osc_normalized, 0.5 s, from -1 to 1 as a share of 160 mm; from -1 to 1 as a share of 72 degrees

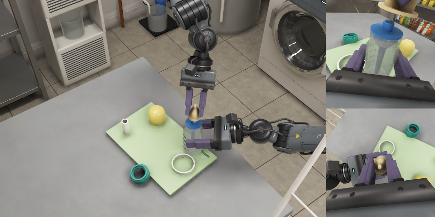R 514 22 989, 40 40 -82, 70 -71 0, 27. L 522 18 882, 75 -64 -17, -65 -76 0, 62. Camera 1011 632 1891, -36 -56 -75, -83 56 -3

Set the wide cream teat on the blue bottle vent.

[0.030, 0.015, -0.118, -0.003, -0.002, -0.004, 0.46, 0.000, -0.001, 0.000, 0.000, 0.000, 0.000, -0.10]
